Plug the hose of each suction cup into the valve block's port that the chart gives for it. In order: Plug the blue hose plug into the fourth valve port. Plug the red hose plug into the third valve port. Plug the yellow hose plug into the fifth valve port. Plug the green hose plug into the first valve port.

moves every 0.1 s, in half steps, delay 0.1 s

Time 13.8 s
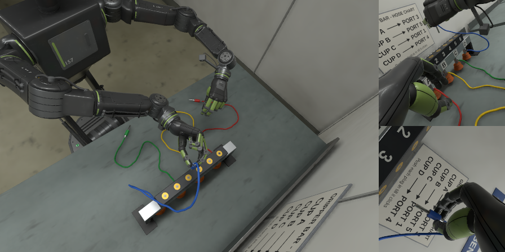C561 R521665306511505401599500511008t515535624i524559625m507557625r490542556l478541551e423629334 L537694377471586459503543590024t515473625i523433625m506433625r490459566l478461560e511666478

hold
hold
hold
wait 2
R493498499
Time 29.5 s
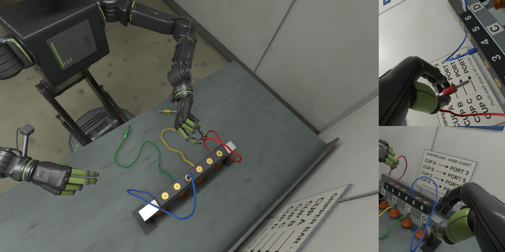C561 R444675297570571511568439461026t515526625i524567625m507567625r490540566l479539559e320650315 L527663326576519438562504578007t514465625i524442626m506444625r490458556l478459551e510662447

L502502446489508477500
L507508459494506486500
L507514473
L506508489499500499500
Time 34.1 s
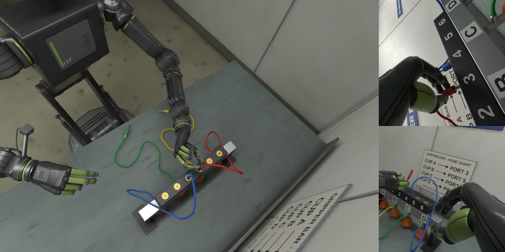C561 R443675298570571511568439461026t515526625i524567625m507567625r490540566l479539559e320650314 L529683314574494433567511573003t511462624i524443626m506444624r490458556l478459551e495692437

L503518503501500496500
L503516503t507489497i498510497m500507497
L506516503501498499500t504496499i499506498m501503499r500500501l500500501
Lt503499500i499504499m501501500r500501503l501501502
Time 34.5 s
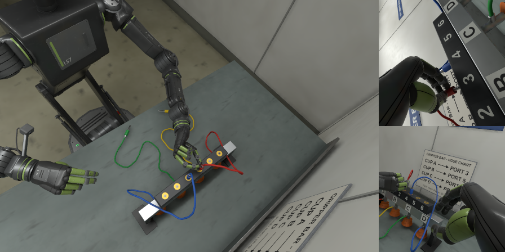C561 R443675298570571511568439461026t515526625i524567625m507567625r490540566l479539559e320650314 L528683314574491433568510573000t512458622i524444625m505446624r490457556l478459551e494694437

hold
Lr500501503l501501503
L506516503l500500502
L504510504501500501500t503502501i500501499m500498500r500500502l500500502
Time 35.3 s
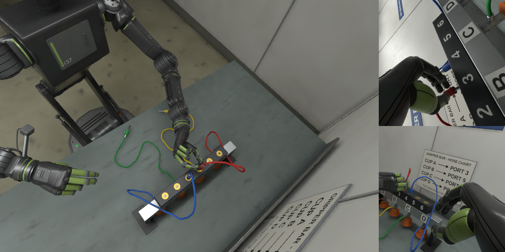C561 R444675297570571512568439460026t515526625i524567625m507567625r490540566l479539559e320650314 L528684315574490433567510573010t515465623i524440625m506440625r490460563l478460557e493695438

Lt500503500r500500501
L499492504506504500500
L500492503513506501500l500501501
L504490501517506503500
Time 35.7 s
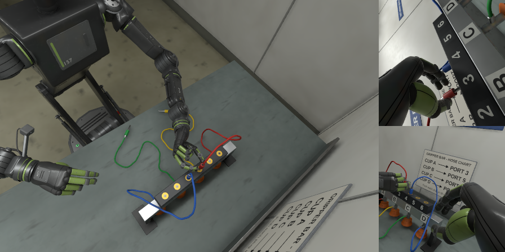C561 R443675297570571511568439461026t515526625i524567625m507567625r490540566l479539559e320650315 L528683315573491432568509573022t515472624i524434625m506435625r490460566l478460559e495693438

L504492501520508503500l501501501
L504490499521510504500
L508492497521510504500t500499500
L510492496518508504500
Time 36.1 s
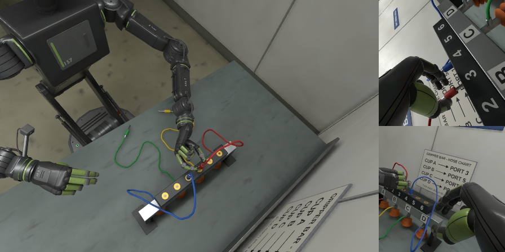C561 R444675297570571511568439461026t515526625i524567625m507567625r490540566l479539559e320650315 L528682314569502428572500569022t515472624i524434625m506435625r490460566l479461560e504676440

L510492499514506503500
hold
hold
hold
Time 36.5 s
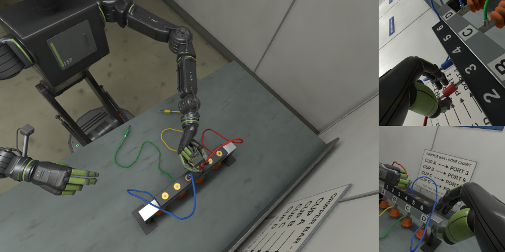C561 R444675297570571511568439460026t515526625i524567625m507567625r490540566l479539559e320650315 L530682313566511425575495566022t515472624i524434625m506435625r490460566l479461560e507661438

L499498501
hold
hold
hold
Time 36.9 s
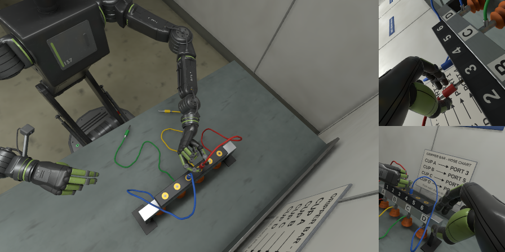C561 R444675297570571511568439461026t515526625i524567625m507567625r490540566l479539559e320650315 L530682313566511425575495566022t515472624i524434625m506435625r490460566l479461560e507661437

Lt501499500
hold
Lt501500500i500505500m500504500
hold
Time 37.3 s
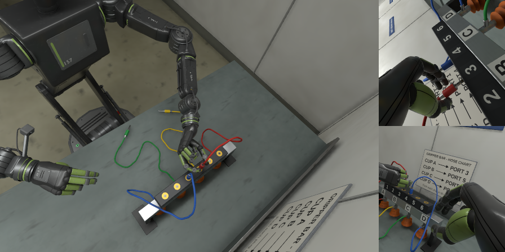C561 R444675297570571511568439460026t515526625i524567625m507567625r490540566l479539559e320650315 L530682313566511425575495565022t515472624i524434625m506435625r490460566l479461560e507661437

Li500505500m500504500
Li500506500m500505500
Li500505500
Li500506500m500505500
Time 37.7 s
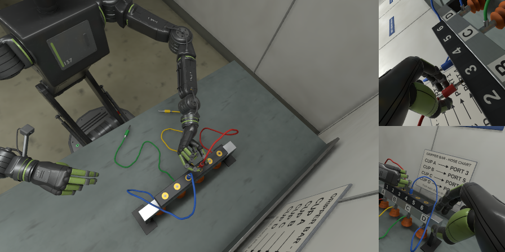C561 R444675297570571511568439460026t515526625i524567625m507567625r490540566l479539559e320650315 L530682312566511425575495565017t515472624i524440626m506440625r490460566l479461560e507661437

Lt499500500i500506500m500505500
Li500506500m500505500
Lm500505500
Lt500494499i499503498m500501499
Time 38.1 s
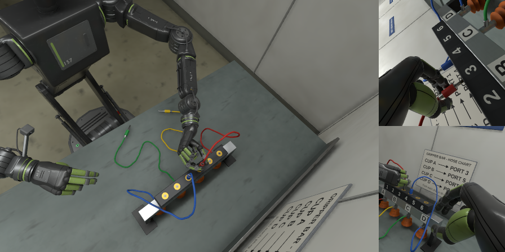C561 R444675297570571511568439460026t515526625i524567625m507567625r490540566l479539559e320650315 L530682312566511425575495565011t515473624i524447626m506446625r490460566l479461560e507661437

Lt501487497i498506497m499503498r500500498l500500498
Lt501486497i498506497r500500497
Li498507497m500503498l501500497
Li498509497m500503499r500500497
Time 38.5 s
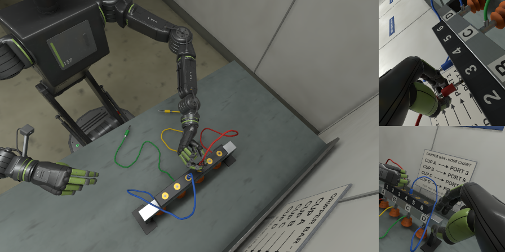C561 R444675297570571511568439460026t515526625i524567625m507567625r490540566l479539559e320650315 L530682312566511425575495565003t514467623i524448625m506449624r490460564l479461558e507661437

Lt502491498i498510497r500500497l501499497
Lm500502500r500500497
Lt502488497i496511496m500502499r500500497l500500498
Lt502486496i496512495m500503499r500500497l500500498
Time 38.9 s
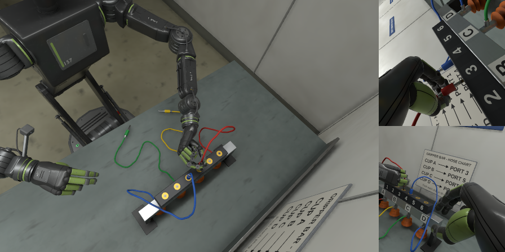C561 R444675297570571511568439460026t515526625i524567625m507567625r490540566l479539559e320650315 L530682312566511425575495565001t514466624i525448626m506452623r490460561l479460555e507661437

Lt503484494i496513494m500503498l500500498
Lt503484494i496514494r500499498l500499498
Lt503482494i495515494m499504498
Lt503483495l500499499
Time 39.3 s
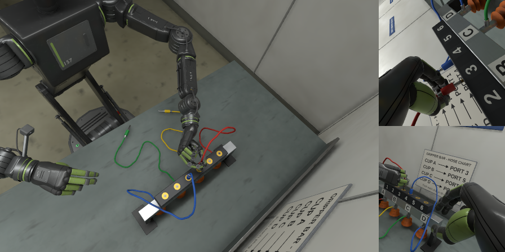C561 R444675297570571511568439460026t515526625i524567625m507567625r490540566l479539559e320650315 L530682312566511425575495565000t514465623i524448626m506455621r491460558l479460553e507661437

Li498516494r499499499l500499499
Li500517493
hold
Lt504481493i501515494r500499499
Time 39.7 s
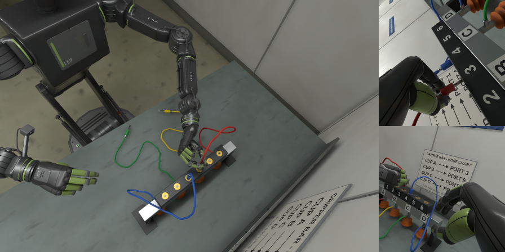C561 R444675297570571512568439460026t515526625i524567625m507567625r490540566l479539559e320650315 L530682312566511425575495565000t513466624i519449626m505456621r490459557l478459552e507661437

Lt504479492i494512495m500503499
hold
hold
hold
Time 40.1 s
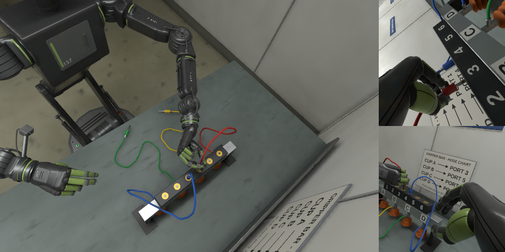C561 R443675297570571512568439460026t515526625i524567625m507567625r490540566l479539559e320650315 L530681312565511425576495565000t514464623i524451625m504457621r490458556l478459551e507661437

hold
hold
L501502504509500503500
L501500501516500507500
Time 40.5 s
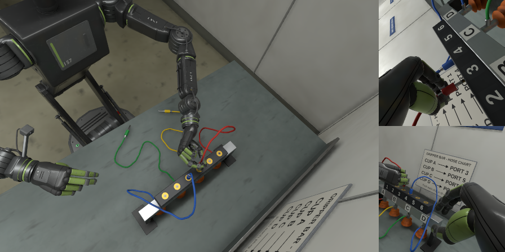C561 R443675297570571512568439461026t515526625i524567625m507567625r490540566l479539559e320650315 L530681312565511425576495565000t513464623i523451625m504457622r490458556l478459551e507661437

L503500500517498506500
L506500500514498506500
L504504501
L504510504504500501500
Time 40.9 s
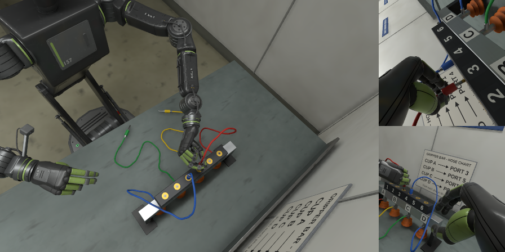C561 R443675297570571511568439461026t515526625i524567625m507567625r490540566l479539559e320650315 L531682311565522427576491565000t514463623i523451625m504457622r490458556l478459551e505647433

L503516506
L503520506
Lt504481493r500499500
hold
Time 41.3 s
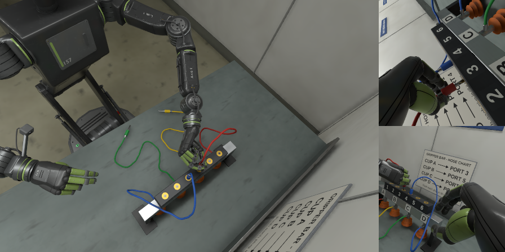C561 R443675298570570511568439461026t515526625i524567625m507567625r490540566l479539559e320650315 L530682311565523427576491564000t513463623i523451625m504456622r490458556l478459551e505647432

hold
L504518504
L503516506
L501510507t504487496i499505497m501498500r500501502l500500501
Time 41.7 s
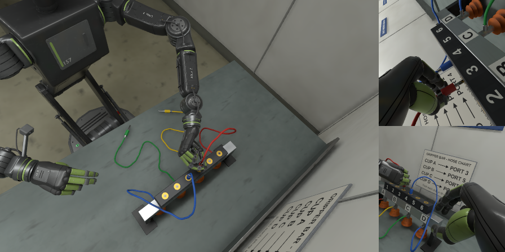C561 R443675297570571511568439461026t515526625i524567625m507567625r490540566l479539559e320650314 L530682311564523427576491564000t512463623i523451625m504456622r490457556l478459551e505647432

L499504507500500500500t503500499i501491501m501488502r500503504l501502505
L499500507t503508501i501489499m501481503r500502508
L499498507t503509501i502483500m501481503r500501507l501502506
L497494506t503509501i500485498m501488502
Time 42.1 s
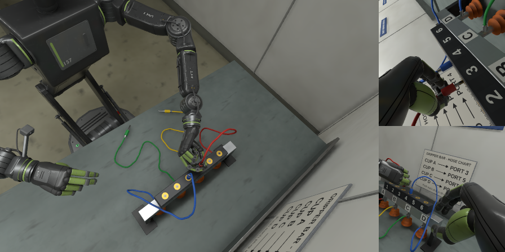C561 R444675297570571512568439460026t515526625i524567625m507567625r490540566l479539559e320650314 L531683311565523427576491565005t512466623i524446627m505446623r490460561l479460555e505647433

L497492503t501504501i500491500r500500502l500500503
L496494501494500497500t500501500i499498500r500500501
L496498504489498497500t500499500
L497502509483498494500
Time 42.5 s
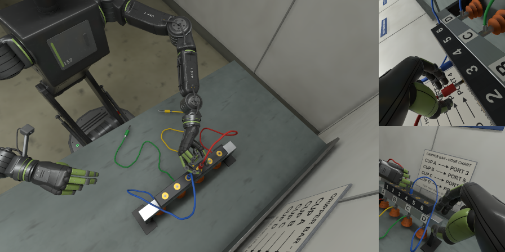C561 R443675297570571511568439461026t515526625i524567625m507567625r490540566l479539559e320650315 L530682311565521427576492565025t515474624i524433625m506435625r490460566l479461559e506652434

L497500511480496492500m500499500
L497500514479496493500
L496498516480496495500
L497498514486496494500
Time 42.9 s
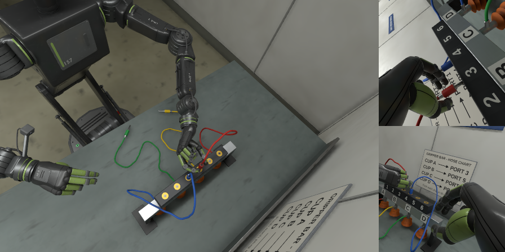C561 R444675297570571511568439461026t515526625i524567625m507567625r490540566l479539559e320650315 L530682313567509426574497567024t515473624i524433625m506434625r490460566l479461560e506666438

L499498513491498497500
L499498507496500499500
hold
hold
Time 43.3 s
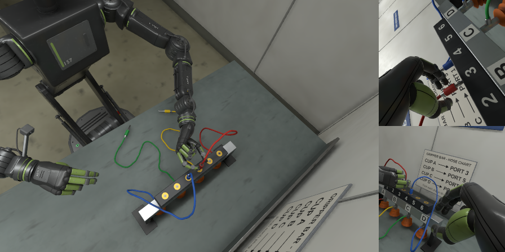C561 R444675297570571511568439461026t515526625i524567625m507567625r490540566l479539559e320650315 L529682315568502427573500569024t515473624i524433625m506434625r490460566l479461560e505675441

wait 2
L501498501t500495500i500505500m500505500
L504498499
Li500505500m500505500
Lt500496500i500505500m500505500
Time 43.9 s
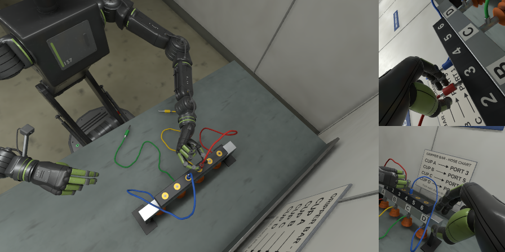C561 R444675297570571511568439461026t515526625i524567625m507567625r490540566l479539559e320650315 L530682314569502427573500569017t515470624i524437625m506437625r490460566l479461560e505675440

Lt500496500i500505500m500505500
Lt500498500i500505500m500505500
Lt499501500i500500499m500505500
Lm500505500
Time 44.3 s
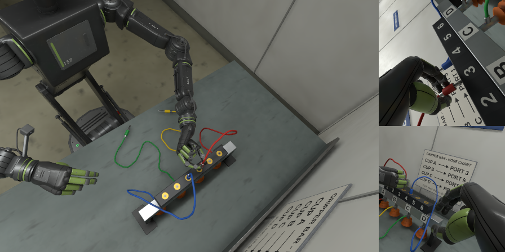C561 R444675297570571511568439461026t515526625i524567625m507567625r490540566l479539559e320650315 L530682314568502427573500568010t516468625i524440626m506443625r490460566l479461560e505675440

Lm500505500
Lt501490497i499506499m500503498l500500499
Lt501481494i498510498m499506496r500500497l500500497
Lt502475491i498512496m499508494
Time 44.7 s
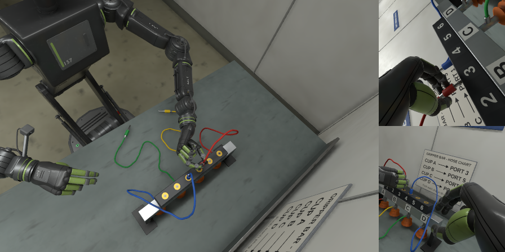C561 R444675297570571511568439461026t515526625i524567625m507567625r490540566l479539559e320650315 L530682314569502427573500569010t515469625i524441625m506447626r490460566l479461559e505675440

Lt502477492i498511496r500500497l501500497
Lr500500497l501499498
Ll501499498
Li498511496r500500497l500500498
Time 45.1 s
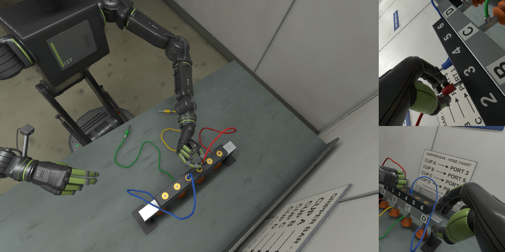C561 R444675297570571511568439461026t515526625i524567625m507567625r490540566l479539559e320650315 L530682314568502427573500568007t515466624i524442625m506447625r490460562l479461556e505675440

Lr500500497l500500498
L500496500503500500500
L500494497510500499500r500499498l500499498
L500494497513500498500
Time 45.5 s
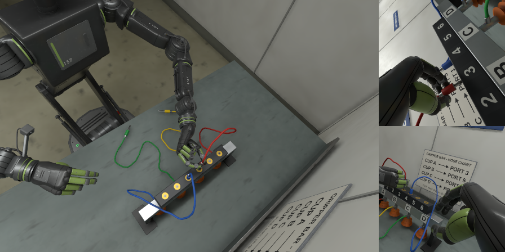C561 R444675297570571511568439461026t515526625i524567625m507567625r490540566l479539559e320650315 L530682314568503427573499568007t515466624i524442625m506446625r491460559l479460553e505671439

L501500501508500500500
L501506504r499499499l500499499
L501510504
L501512504
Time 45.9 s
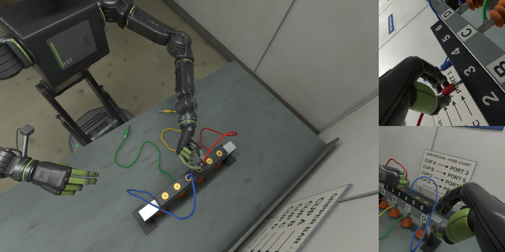C561 R444675297570571511568439460026t515526625i524567625m507567625r490540566l479539559e320650315 L530682313568507427573495568007t515466624i524442625m506446625r490459557l479459552e506668439

Lr500499499
hold
L501508501
hold
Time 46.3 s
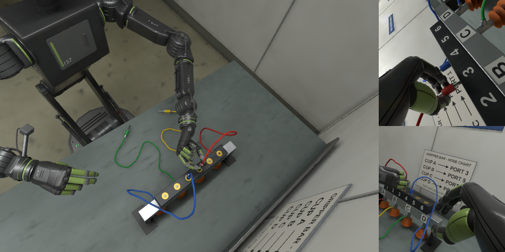C561 R443675298570571511568439461026t515526625i524567625m507567625r490540566l479539559e320650315 L530683313568507427573495568007t514466624i524442625m506446625r490458556l478458551e506669439

L501508504
L503510506497498503500
L503512506
L501512501503500503500
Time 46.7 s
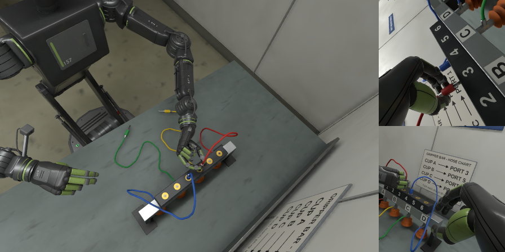C561 R443675297570571511568439461026t515526625i524567625m507567625r490540566l479539559e320650315 L530683313568506427573496568007t514466624i524442625m506446625r490458556l478458551e506670439

L501504501506500503500
L500506503503500500500
L501506504500500497500
hold
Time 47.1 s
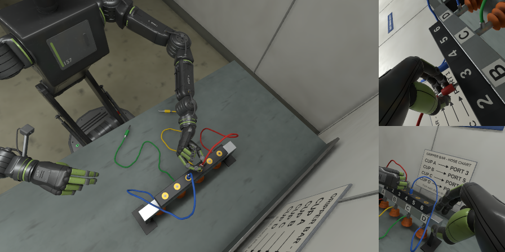C561 R443675297570571511568439461026t515526625i524567625m507567625r490540566l479539559e320650315 L530684313568508427573496568007t514466624i524442625m506446625r490458556l478458551e506669438

L501506504
hold
L500506503500500500500
hold
hold
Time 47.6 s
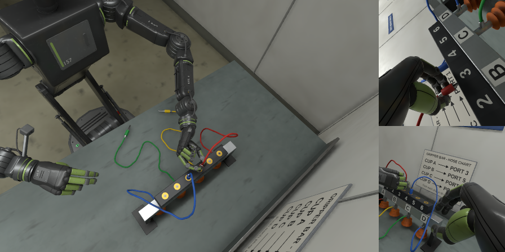C561 R443675297570571511568439461026t515526625i524567625m507567625r490540566l479539559e320650315 L530684313568507427573496568007t514466624i524442625m506446625r490458556l478458551e506670438

L501514504t504474490i497513495m499511494r500499500
L503522506t505468485i497517493m499514492
L504530507t505467485i497517493
L504536507
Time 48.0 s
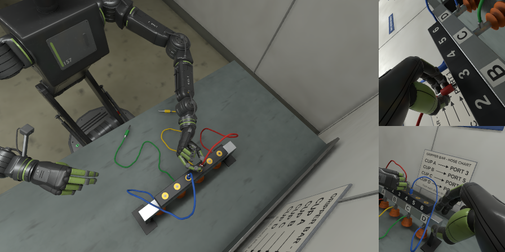C561 R443675298570571511568439461026t515526625i524567625m507567625r490540566l479539559e320650315 L530685313568507427573496568006t513465624i524442625m505446624r490457556l478458551e505671438

L504544507m499515492
L506550508t507468485i496518493
L504536507
L504536510
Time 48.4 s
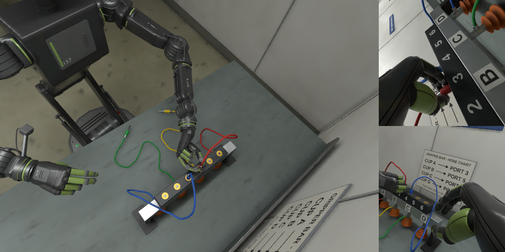C561 R443675298570570511568439461026t515526625i524567625m507567625r490540566l479539559e320650314 L530688313568505427574497568005t513465624i525443625m508446625r490457556l478458551e504674438

hold
hold
hold
L506524508
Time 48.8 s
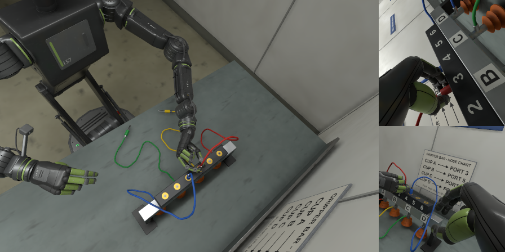C561 R443675298570570511568439461026t515526625i524567625m507567625r490540566l479539559e320650314 L530688313568505427574497568005t513465624i526443626m508447625r490457556l478458551e504675438

L504512507
L504502507t506466484i494518492m496516491
L503496508
L501492507
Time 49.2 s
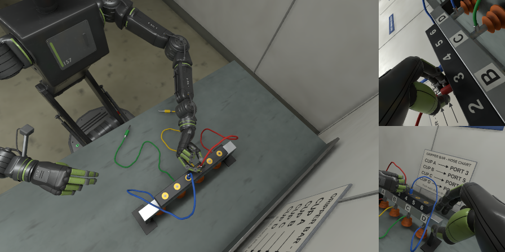C561 R444675297570571512568439460026t515526625i524567625m507567625r490540566l479539559e320650314 L530687313568507427573496568005t514464624i525442626m509447625r490457556l478458551e505673438

L499490507
L493490507
hold
hold
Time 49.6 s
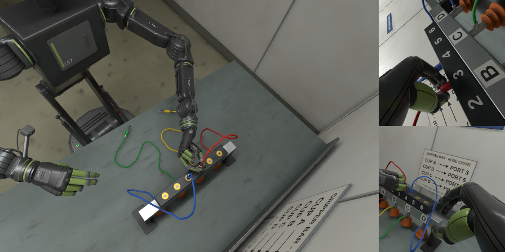C561 R444676297570571512569439460026t515526625i524567625m507567625r490540566l479539559e320650315 L531687313569508428573496569000t515460623i522442626m508449624r490457556l478458551e505671439

hold
L493488507
L493484507
hold
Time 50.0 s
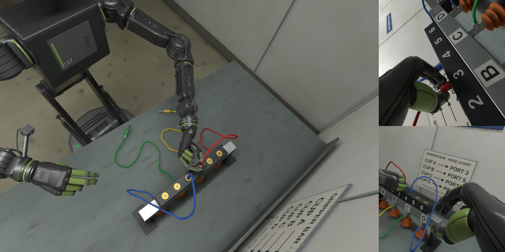C561 R444675297570571512568439460026t515526625i524567625m507567625r490540566l479539559e320650315 L531687313569508428573495569000t516460623i522442626m508449624r490457556l478458551e505671439

hold
L492488506t503472486i498520492m497513492
L490490507t502481492i499514495m497507495r500501501l500501501
L489492509t500499499i500501498m500494499r500502505l501503503
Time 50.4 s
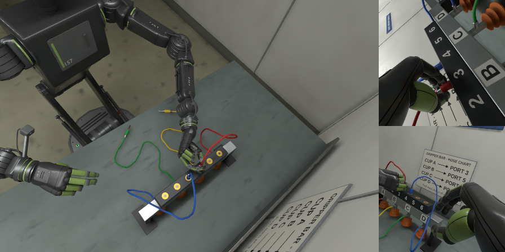C561 R444675297570571512568439460026t515526625i524567625m507567625r490540566l479539559e320651315 L531686313569508428573495569000t517459623i525442626m506450624r490457556l478458551e506670439

L486494511t498512501i500493499m501484501r500501506l501502507
L478492520t498515502i500492499m501483502r500501505
L472492529t498514501i499493499m500486501l500500504
L469494540t499507501i499496500m500496501r500500502
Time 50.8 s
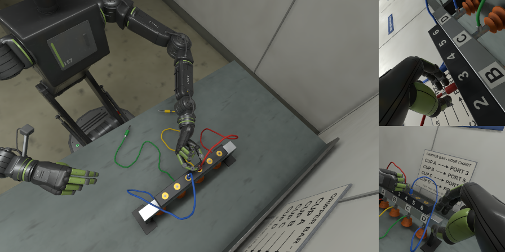C561 R443675298570570511568439461026t515526625i524567625m507567625r490540566l479539559e320650315 L528685316568507427573496568021t516471624i525434625m507434625r490459563l479461558e506671441

L461494548500498503500t500501500i499500500r500500502l500500502
L455490557504492516500m500502500l500500501
L452486563509488525500t500498500r500500502
L455488563512486528500r500501501
